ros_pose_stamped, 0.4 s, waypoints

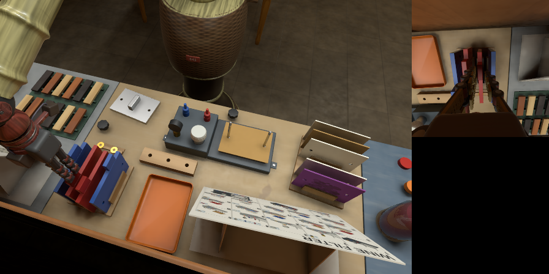R 825 -170 182, 1 1 -100, -4 -100 -1, 19. Base. Camera 983 227 785, -49 -10 -87, -23 97 2
pose: {position: {x: 0.8254, y: -0.1703, z: 0.1824}, orientation: {x: -1.000, y: 0.021, z: -0.003, w: 0.005}}
gripper: {position: 0.0190}
base: {forward: 0.0000, left: 0.0000, turn_left: 0.000}

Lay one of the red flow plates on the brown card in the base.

pose: {position: {x: 0.8272, y: -0.1712, z: 0.1590}, orientation: {x: -1.000, y: 0.021, z: -0.005, w: 0.004}}
